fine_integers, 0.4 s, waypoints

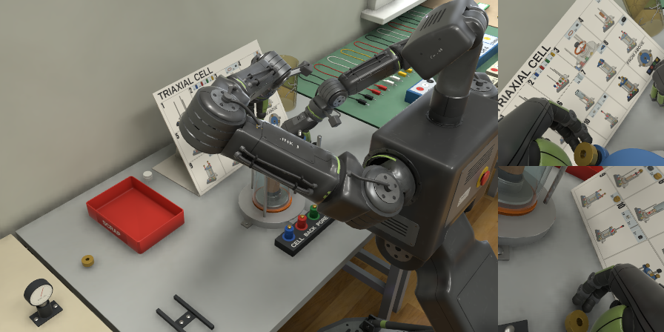R 462 -118 15, 0 0 -100, 64 77 0, 38, tips 15 20 125, 24 74 125, 6 73 125, -10 40 66, -21 39 59. L 447 79 228, -2 2 -100, -94 33 3, 19, tips 15 -28 124, 24 -63 125, 7 -62 125, -10 -43 56, -22 -42 51. Base. Camera -288 909 965, 53 -59 -62, -74 -67 1
46199,-11756,1488,-10613,-29526,34,3768,1479,2042,12463,2367,7353,12534,585,7266,12532,-997,4023,6598,-2116,3916,5924,44684,7884,22779,18201,-25544,-458,1941,1512,-2834,12431,2411,-6339,12467,657,-6211,12486,-1042,-4251,5607,-2197,-4181,5090,0,0,0

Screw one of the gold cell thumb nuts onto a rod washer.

46265,-11822,1477,-10611,-29527,26,3805,1478,2070,12462,2346,7299,12532,588,7293,12539,-1013,4041,6536,-2090,3927,5928,44773,7858,22778,8371,-30236,-576,445,1599,-5336,11548,2187,-5137,12068,602,-5128,12005,-1062,-4274,5581,-2128,-4087,5161,-65,-9,-2
